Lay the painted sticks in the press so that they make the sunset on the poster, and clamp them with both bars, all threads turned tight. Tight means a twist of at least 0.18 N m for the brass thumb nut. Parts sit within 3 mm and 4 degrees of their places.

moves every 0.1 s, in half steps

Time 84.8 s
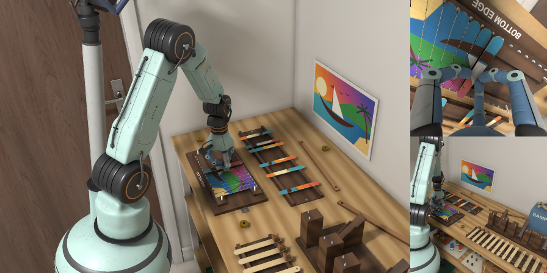C532 R490719544500600500471500596010t500478633i507506633m493505633e464585502

hold
hold
R500504500
R500508500
R500510500
R500508500
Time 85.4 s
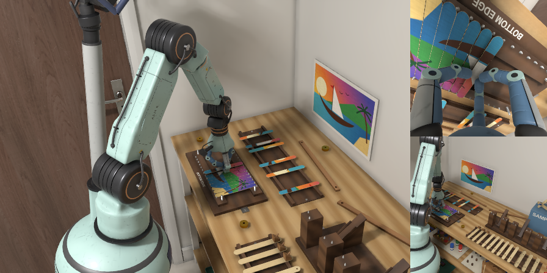C532 R490720544500600500471500596010t500478633i507506633m493505633e464586503

R500506500t500504498i500498498m500499498
R500504500t500501499i507503499m493503499
Rt500499500i512505500m488506500
Ri513506501m487506501
Rt500498500
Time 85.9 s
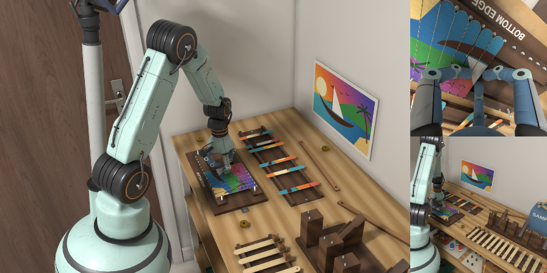C532 R490721544500600500471500596024t500478633i516510632m484510632e465586503

Rm496502501
R500496500i501500500m499500500
R500482503
R508466509
R530464530
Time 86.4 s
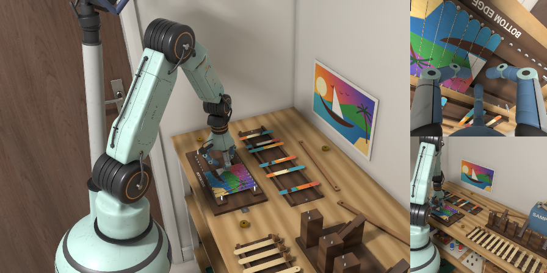C532 R490717545500600500471500596030t500477632i520511633m480511633e463584501

R553474552
R569488564
R574498571
R574502571
R573500572501502498500
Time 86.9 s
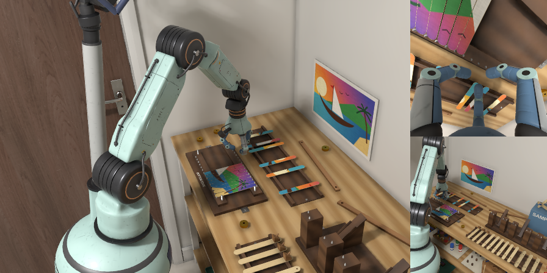C532 R508713562500600500471500596030t500477632i520511633m480511633e470593510

R574500571
R574502571
R571508568
R564514563501502498500
R544526541
